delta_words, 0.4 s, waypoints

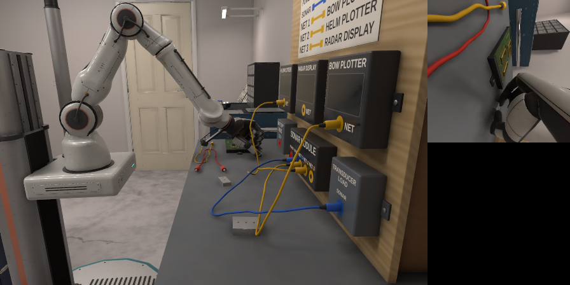R 197 317 1095, 73 65 -21, 26 2 96, 5, tips 24 47 154, 26 82 157, 9 64 89, -14 60 80, -31 59 73. Base. Camera 1175, 0 23 97, 100 1 0

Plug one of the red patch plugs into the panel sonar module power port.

R right 1 down 6 away 1 ccw 7 close 5t502508497i501493497m500500500r500500500l501499500 B500500500
